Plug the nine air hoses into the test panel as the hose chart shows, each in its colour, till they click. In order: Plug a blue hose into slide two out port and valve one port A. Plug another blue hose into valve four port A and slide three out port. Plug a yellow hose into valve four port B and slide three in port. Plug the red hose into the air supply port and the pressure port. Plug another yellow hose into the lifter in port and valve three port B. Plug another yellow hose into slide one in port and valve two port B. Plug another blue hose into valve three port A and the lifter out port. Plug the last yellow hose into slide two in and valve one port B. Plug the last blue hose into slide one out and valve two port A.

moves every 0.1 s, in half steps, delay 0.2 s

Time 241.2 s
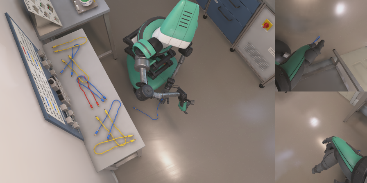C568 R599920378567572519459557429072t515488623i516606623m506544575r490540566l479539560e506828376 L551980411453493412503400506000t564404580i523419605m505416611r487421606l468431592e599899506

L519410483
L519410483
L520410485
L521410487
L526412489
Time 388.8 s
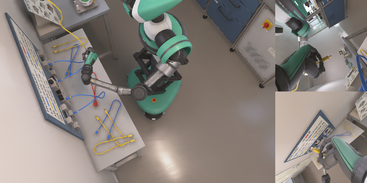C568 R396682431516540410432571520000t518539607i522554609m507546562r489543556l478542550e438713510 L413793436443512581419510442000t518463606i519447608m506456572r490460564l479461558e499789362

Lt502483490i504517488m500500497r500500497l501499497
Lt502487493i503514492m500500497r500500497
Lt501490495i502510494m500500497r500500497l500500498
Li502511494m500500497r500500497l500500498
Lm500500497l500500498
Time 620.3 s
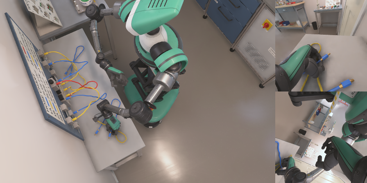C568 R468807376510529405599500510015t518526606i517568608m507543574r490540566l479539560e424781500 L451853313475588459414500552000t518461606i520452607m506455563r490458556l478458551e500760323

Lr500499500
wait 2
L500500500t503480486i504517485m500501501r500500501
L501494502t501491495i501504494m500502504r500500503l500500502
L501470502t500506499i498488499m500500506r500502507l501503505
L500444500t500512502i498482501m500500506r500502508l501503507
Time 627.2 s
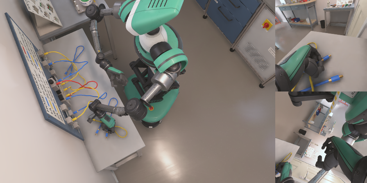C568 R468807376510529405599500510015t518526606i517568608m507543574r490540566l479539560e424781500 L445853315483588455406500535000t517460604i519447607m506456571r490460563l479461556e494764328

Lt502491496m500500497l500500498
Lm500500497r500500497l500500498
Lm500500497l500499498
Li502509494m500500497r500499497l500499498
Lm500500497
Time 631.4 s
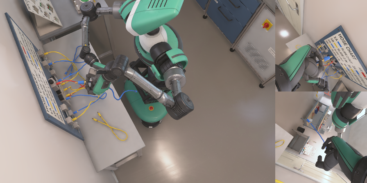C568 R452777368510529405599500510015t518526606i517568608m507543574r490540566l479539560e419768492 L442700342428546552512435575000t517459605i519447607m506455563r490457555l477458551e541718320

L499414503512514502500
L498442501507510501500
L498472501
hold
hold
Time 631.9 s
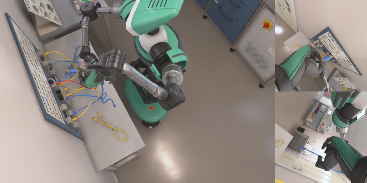C568 R452777368510529405599500510015t518526606i517568608m507543574r490540566l479539560e419768492 L442681342434541563520429567000t517459605i519447607m506455563r490457555l477458551e532710326

L502500499501500502500t504482489i504516489m500500499
Lt503487492i503513492m500499498r500499499l501499499
Lt502490495i502509495
Lm500499500
Lm500500501r500501500
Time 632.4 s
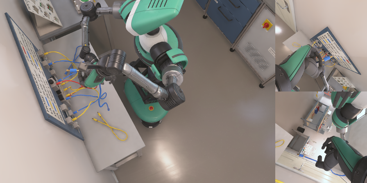C568 R452777368510529405599500510015t518526606i517568608m507543574r490540566l479539560e419768492 L442682342434540563521429567000t516460606i519447608m506454561r490456555l478458550e532711326

Li502510494r500501501l500501501
hold
hold
hold
Lt502489494
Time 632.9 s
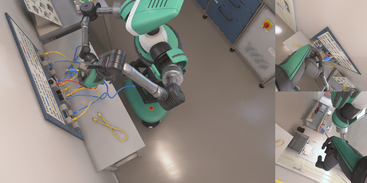C568 R452777368510529405599500510015t518526606i517568608m507543574r490540566l479539560e419768492 L442682342434540563521429567000t517460606i520447608m506454562r490457556l478458551e532711326

hold
hold
hold
hold
hold
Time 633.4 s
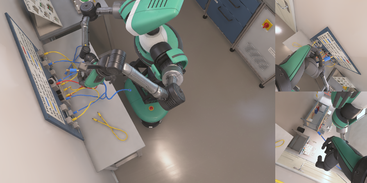C568 R452777368510529405599500510015t518526606i517568608m507543574r490540566l479539560e419768492 L442682342434540563521429567000t517460606i520447608m506454562r490457556l478458551e532711326

hold
hold
hold
hold
hold
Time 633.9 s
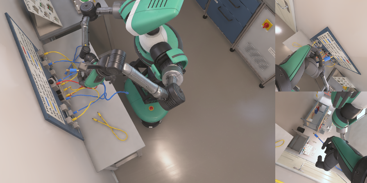C568 R452777368510529405599500510015t518526606i517568608m507543574r490540566l479539560e419768492 L442682342434540563521429567000t517460606i520447608m506454562r490457556l478458551e532711326

hold
hold
hold
hold
hold
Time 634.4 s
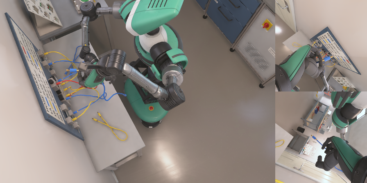C568 R452777368510529405599500510015t518526606i517568608m507543574r490540566l479539560e419768492 L442682342434540563521429567000t517460606i520447608m506454562r490457556l478458551e532711326

hold
hold
hold
hold
Lt502488493i501512493
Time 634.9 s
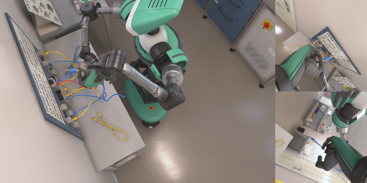C568 R452777368510529405599500510015t518526606i517568608m507543574r490540566l479539560e419768492 L442682342434540563521429567000t517460607i520446608m506454562r490457556l478458551e532711326

Lt502489493i501511493
Li501511493
hold
hold
hold
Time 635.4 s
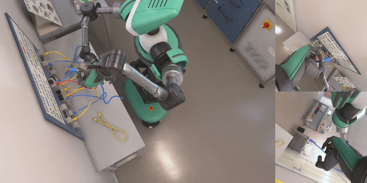C568 R452777368510529405599500510015t518526606i517568608m507543574r490540566l479539560e419768492 L442682342434540563521429567000t517460607i520447608m506454562r490457556l478458551e532711326

hold
hold
hold
hold
hold
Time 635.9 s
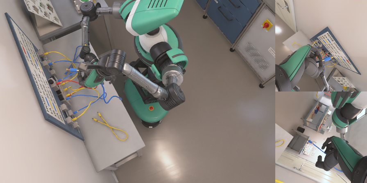C568 R452777368510529405599500510015t518526606i517568608m507543574r490540566l479539560e419768492 L442682342434540563521429567000t517460606i520447608m506454562r490457556l478458551e532711326

hold
hold
hold
hold
hold
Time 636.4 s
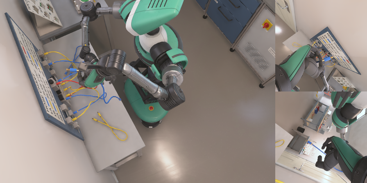C568 R452777368510529405599500510015t518526606i517568608m507543574r490540566l479539560e419768492 L442682342434540563521429567000t517460606i520447608m506454562r490457556l478458551e532711326

hold
hold
hold
hold
hold
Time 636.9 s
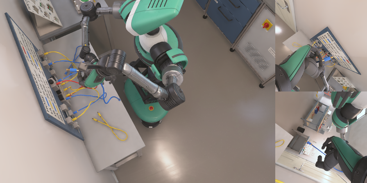C568 R452777368510529405599500510015t518526606i517568608m507543574r490540566l479539560e419768492 L442682342434540563521429567000t517460606i520446608m506454562r490457556l478458551e532711326

hold
hold
hold
hold
hold
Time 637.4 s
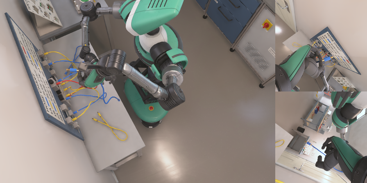C568 R452777368510529405599500510015t518526606i517568608m507543574r490540566l479539560e419768492 L442682342434540563521429567000t517460606i520446608m506454562r490457556l478458551e532711326

hold
hold
hold
R518518482506488498500
R537536463511476495500
R554550447517468493500
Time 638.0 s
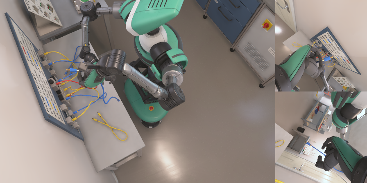C568 R452777368510529405599500510015t518526606i517568608m507543574r490540566l479539560e419768491 L442682342434540563521429567000t517460606i520446608m506454562r490457556l478458551e532711326

R556552442518468492500e504508394
R551542445515474494500
R540528449510484498500
R528516454504492500500
R520508459
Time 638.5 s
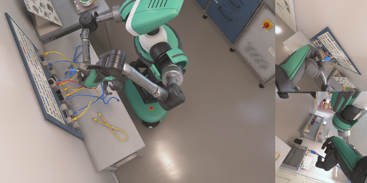C568 R465789355534540415594491534015t518526606i517568608m507543574r490540566l479539560e420771467 L442682342434540563521429567000t517460606i520446608m506454562r490457556l478458551e532710326

R509504475
hold
R500500500
R501498502
hold
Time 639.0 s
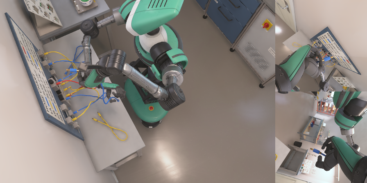C568 R469791348536541416593491536015t518526606i517568608m507543574r490540566l479539560e422771460 L442682342434540563521429567000t517460606i520446608m506454562r490457556l478458551e532710326

hold
R497500497499500498500t500503500i500497500
R494500496i500498499
R497500497501502497500t500510497i501491496m500500498r500501498l500500498
Rt500503500i501496500m499500500r499500500l500500499
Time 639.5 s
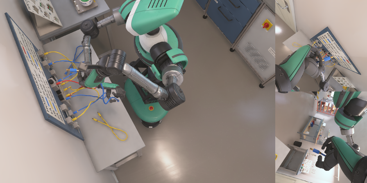C568 R468791348536540416593491536012t518528606i517566608m507543574r490540566l479539560e422772460 L442682342434540563521429567000t517460606i520446608m506454562r490457556l478458551e532711326

R500500500500500500500i500497502
Rt500499501i500498502m500500501r500500501l500500501
Rt500501501i500496501
Rt500503500i501495500
Rt500504500i501495500
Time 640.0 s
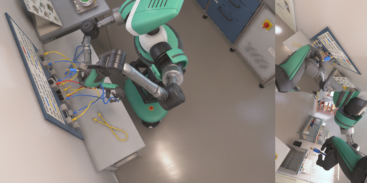C568 R468791348536540416593490535004t518533606i518559608m506543574r490540566l479539560e422772460 L442682342434540563521429567000t517460606i520446609m506454562r490457556l478458551e532711326

Rt500504500i501495500
Ri500495500
Rt500500499i500497499
Rt501510494i502489493m500500498r500500498l500501498
Rt502519487i504482486m500500497r500500497l501500497
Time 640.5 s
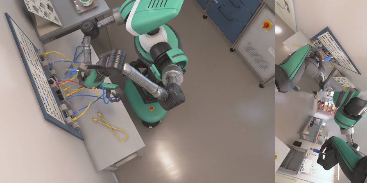C568 R468791348536540416593490535000t517535607i519555609m506543574r490540566l479539560e422772460 L442682342434540563521429567000t517460606i520446609m506454562r490457556l478458551e532711326

Rt503522485i505479484m500500497l501500497
Rt503521486m500500497r500500497l501501497
Rm500500497r500500497l501500498
Rm500500497r500500497l500500498
Rt503521486m500500497r500500497l500500498
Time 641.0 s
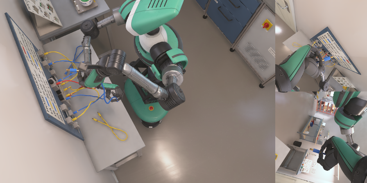C568 R468791348536540416593490535000t518537605i519553607m507543569r490540561l479540555e422772460 L442682342434540563521429567000t517460606i520446609m506454562r490457556l478458551e532711326

Rm500500497l500500498
Rt503522486m500500497r500501497l500501498
hold
Rm500501498l500501499
R488500513501498508500m500501498r499501499l500501499 L497514508499498498500
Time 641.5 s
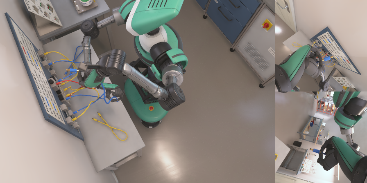C568 R468791348536540416593490535000t518537606i519553607m507543565r491541558l479540552e422772460 L442682342434540563521429567000t517460606i520446609m506454562r490457556l478458551e532711326

R470504536500492522500 L492544523495494493500
R443508562499484535500 L486578540494490490500e517516484
R425514581499478546500r500501499 L483602554490488487500e517518484
R414514592501476554500 L481616560489488485500t502487492i502513491e510518487
R412516597501476556500 L479622560489488485500t502485491i502515490e496516491
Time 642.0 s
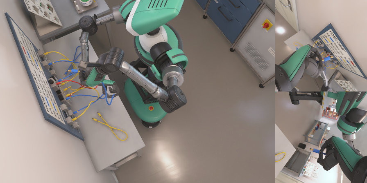C568 R456793361534549420588514546000t518537606i519553608m507544563r490542557l478541551e419765467 L439698350433548556511432572000t517460606i520446609m506454562r490457556l478458551e535713323

R410516597502476558500 L480622562489488485500t503483489i503517488e488508496
R410514596502476558500 L482620561489488485500t503481488i504519486e478502500
R410516597502474558500 L482622561489486485500t504479486i505520484e468498507
R410516597502474558500 L480620562489486485500t504479485i505521483e460492512
R410518597502474558500 L480622562491486482500t504480487i505520485
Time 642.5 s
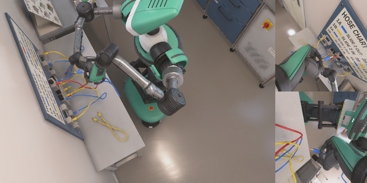C568 R433798385523563426560551562000t518537606i519553608m507544563r490542556l478541551e417754485 L434730365434561543494438578000t517459605i519446608m506454562r490457556l478458551e532715322

R408514596500476558500 L480620562491488482500
R409516598502476558500 L479622560489488485500t504479486i505521484
R409516598502476558500 L479620560490488487500t504481487i505519485e424492540
R410516597502476558500 L481620560489486485500t504480487i505520485
R409518598500476558500 L482620561489486485500t504479486i505521484
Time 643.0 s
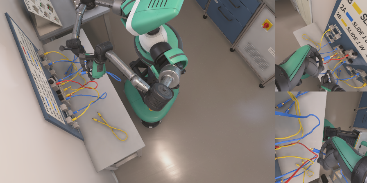C568 R410802410505570429516570570000t518537606i519553608m507544563r490542556l478541551e421750505 L429761381438573530478447582000t517459605i519446608m506454562r490457556l478458551e516713329

R410516596502476558500 L480620562489486485500
R413516592501478556500e550510583 L480620562489488485500
R425512581502480547500e549506571 L479620560489488485500e406530577
R442510563500484537500 L479622560490488487500e411540582
R462504539501490523500 L475614554490488487500e420548583
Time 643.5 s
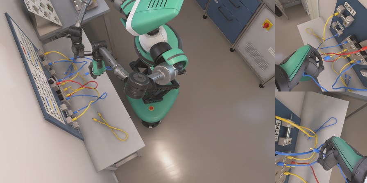C568 R391806430489569428474568569000t518537606i519553608m507544563r490542556l478541551e432753526 L425789394445582518463458583000t517459605i519446608m506454562r490457556l478458551e492718345

R484504519501496513500 L463606541491488489500e427574569
L441578514494492492500e444594536
R501500497e500500500 L417546478e465598504
L405524453e481592486
L401512443e486584493
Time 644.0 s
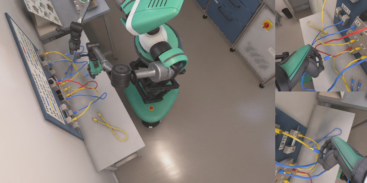C568 R386807436485568428464564568000t518537606i519553608m507544563r490542556l478541551e436753530 L410813400452587508453467582000t517459605i519446608m506454562r490457556l478458551e475737359

L409508447e487576505
L416504453e491562515
L427498459e490546524
L437498463e492536527
L455496471e494522522
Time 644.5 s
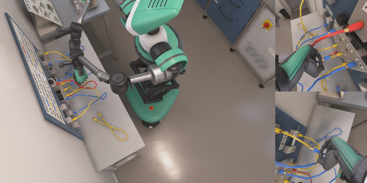C568 R386807436485568428464564568000t518537606i519553608m507544563r490542556l478541551e436753530 L391815389452588508453467582000t517458605i519446608m506454562r490457556l478458551e472754362

L478496483
L494496496
hold
L500498500500500500500
L499498498
